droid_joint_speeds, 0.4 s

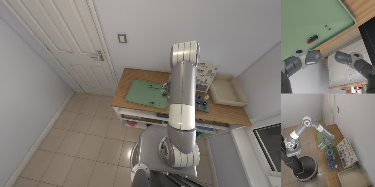R joints -10 46 -27 99 10 86 83, 516 -3 990, -37 34 -86, -78 -62 9, 22, tips 0 -24 158, 30 122 160, 0 22 161, -30 122 159. Torso joints 867. Base. Camera 10 165 1724, 56 7 -83, 13 -99 0

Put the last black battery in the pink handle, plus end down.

[-0.56, -0.13, -0.24, 0.64, 0.96, -0.88, 1.01, 0.86, 0.000, 0.000, 0.000, 0.000, 0.000, 0.000, 0.000, 0.000, 0.000, 0.000, 0.000, 0.000, 0.000, 0.000, 0.000, 0.000]
